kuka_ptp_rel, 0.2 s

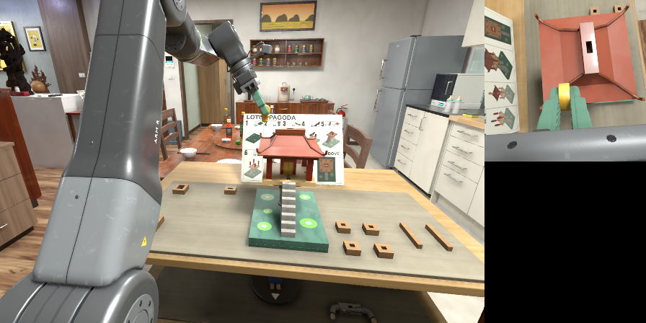R joints 0 40 52 -30 89 -88, 657 -165 1190, -1 -50 -86, -100 2 1, 11. Torso joints 473. Base. Camera -97 -183 1299, 93 11 -34, 11 -99 0

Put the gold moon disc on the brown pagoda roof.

PTP_REL {A1 3.32, A2 -2.29, A3 0.88, A4 -0.01, A5 -0.45, A6 -3.58}
GRIP(0.0)
